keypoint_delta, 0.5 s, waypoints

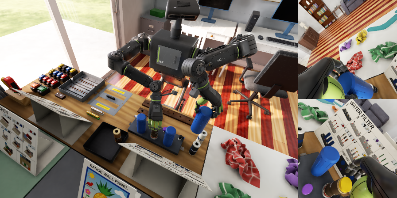R 84 720 495, -1 100 1, 3 1 -100, 58, tips 15 11 124, 21 83 125, 4 84 125, -12 84 122, -28 86 109. L 266 491 398, -1 100 1, -96 -1 29, 51, tips 16 -15 124, 21 -81 125, 3 -82 125, -12 -74 121, -28 -77 109. Base. Camera 891, 4 72 69, 100 -5 0

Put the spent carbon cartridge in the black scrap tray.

R499530501501501498501500498t500500500i500500500m500500500r500500500l500500500 L499500501515499495487499504t502461488i499522496m501514497r500502499l500500500 B500500500
